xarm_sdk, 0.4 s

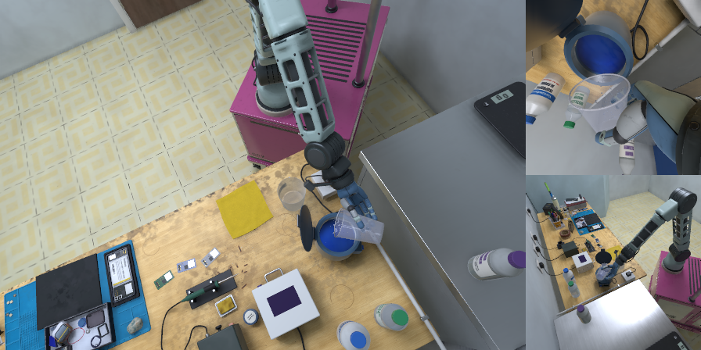R 764 358 169, 76 65 2, -18 25 -95, 55, tips 13 6 105, 18 75 105, 3 73 105, -11 68 102, -23 70 92. Camera 994 288 959, -33 -26 -91, -35 93 -14
arm.set_servo_cartesian([764.2, 357.9, 168.9, -88.5, 17.8, -48.7])
arm.set_gripper_position(580)
arm.move_thumb(12.8, 6.4, 104.7)
arm.move_index(17.6, 74.8, 105.4)
arm.move_middle(3.4, 73.0, 105.5)
arm.move_ring(-10.5, 68.3, 102.2)
arm.move_little(-23.1, 69.5, 92.0)

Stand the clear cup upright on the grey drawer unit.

arm.set_servo_cartesian([763.9, 358.4, 176.1, -94.5, 8.0, -50.0])
arm.set_gripper_position(424)
arm.move_thumb(13.5, 24.5, 102.8)
arm.move_index(16.8, 64.3, 105.5)
arm.move_middle(3.6, 66.5, 104.6)
arm.move_ring(-10.4, 67.0, 102.2)
